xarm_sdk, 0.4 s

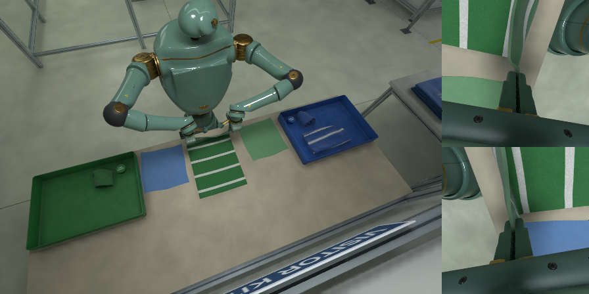R 320 -136 114, -17 1 -99, 99 -1 -17, 3. L 326 108 125, -17 0 -98, -98 1 17, 2. Base. Camera 879 -190 1094, -42 19 -89, 33 94 4
right.set_servo_cartesian([320.1, -136.1, 113.7, -170.1, -0.5, 89.3])
right.set_gripper_position(22)
left.set_servo_cartesian([325.6, 108.3, 124.5, 170.0, 0.0, -90.7])
left.set_gripper_position(15)
base.move(0.0, 0.0, 0.0)

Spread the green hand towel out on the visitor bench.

right.set_servo_cartesian([353.6, -138.8, 100.7, -161.8, -0.4, 88.3])
right.set_gripper_position(19)
left.set_servo_cartesian([363.2, 105.9, 110.6, 161.9, -0.6, -91.1])
left.set_gripper_position(0)
base.move(0.0, -0.1, 0.0)
